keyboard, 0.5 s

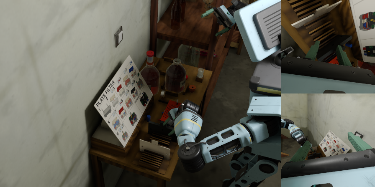R 349 966 1454, -81 7 -59, -56 -43 71, 110. L 142 1395 1137, -43 89 14, -41 -33 85, 50. Base. Camera 1544, 0 71 71, 100 0 0

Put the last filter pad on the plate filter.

L> a28 r6 s31 i7 q12 l15
